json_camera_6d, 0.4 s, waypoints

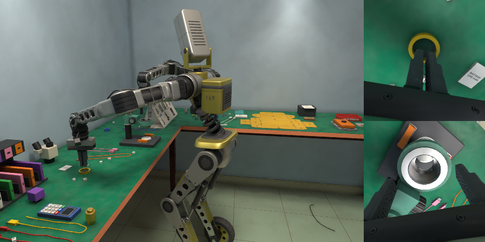R -211 -42 1552, 0 96 27, 61 22 -76, 86. L -445 193 1218, 1 97 26, -100 0 3, 5. Base. Camera 540, -1 -97 -26
{"right": {"position": [-0.211, -0.042, 1.552], "rotation": [0.790, -0.162, 0.592, 0.613, 0.215, -0.760], "gripper": 0.086}, "left": {"position": [-0.445, 0.193, 1.218], "rotation": [-0.032, 0.256, -0.966, -0.999, 0.000, 0.033], "gripper": 0.005}, "base": [0.000, 0.000, 0.000]}

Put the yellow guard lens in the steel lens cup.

{"right": {"position": [-0.211, -0.042, 1.552], "rotation": [0.790, -0.162, 0.592, 0.613, 0.213, -0.760], "gripper": 0.086}, "left": {"position": [-0.445, 0.216, 1.224], "rotation": [-0.030, 0.256, -0.966, -1.000, 0.001, 0.032], "gripper": 0.008}, "base": [0.000, 0.000, 0.000]}
